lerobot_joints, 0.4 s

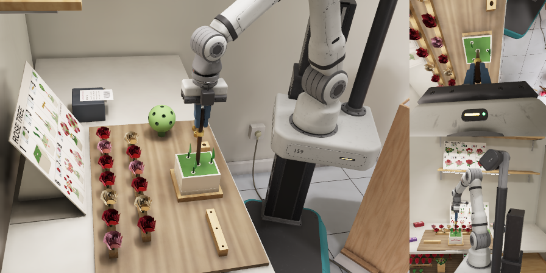R joints 48 14 110 1 55 108, 371 -344 235, 1 0 -100, -40 92 -1, 11. Torso joints 487. Base. Camera 1344 -227 870, -82 -9 -57, -16 98 8
{"j1.pos": 48.1, "j2.pos": 14.3, "j3.pos": 110.0, "j4.pos": 0.7, "j5.pos": 55.2, "j6.pos": 108.2, "grip.pos": 10, "t1.pos": 487.2, "forward.pos": 0.0, "left.pos": 0.0, "turn_left.pos": 0.0}

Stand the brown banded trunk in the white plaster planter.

{"j1.pos": 48.1, "j2.pos": 17.4, "j3.pos": 113.0, "j4.pos": 0.8, "j5.pos": 49.0, "j6.pos": 108.1, "grip.pos": 0, "t1.pos": 487.2, "forward.pos": 0.0, "left.pos": 0.0, "turn_left.pos": 0.0}
